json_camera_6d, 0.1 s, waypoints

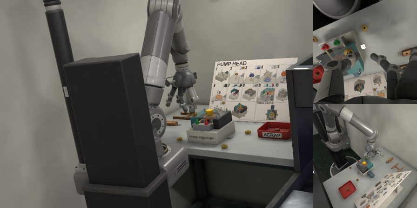R 142 19 1788, 17 96 23, -49 -12 86, 30, tips 0 -26 175, 30 124 158, 0 27 177, -30 124 157. Camera 597, -16 -96 -24
{"arm": {"position": [0.142, 0.019, 1.788], "rotation": [-0.854, 0.258, -0.451, -0.492, -0.123, 0.862], "gripper": 0.030, "thumb": [0.000, -0.026, 0.175], "index": [0.030, 0.124, 0.158], "middle": [0.000, 0.027, 0.177], "ring": [-0.030, 0.124, 0.157]}}

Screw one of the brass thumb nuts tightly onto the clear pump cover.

{"arm": {"position": [0.154, 0.018, 1.787], "rotation": [-0.850, 0.261, -0.458, -0.500, -0.125, 0.857], "gripper": 0.030, "thumb": [0.000, -0.027, 0.176], "index": [0.030, 0.123, 0.158], "middle": [0.000, 0.027, 0.177], "ring": [-0.030, 0.124, 0.157]}}
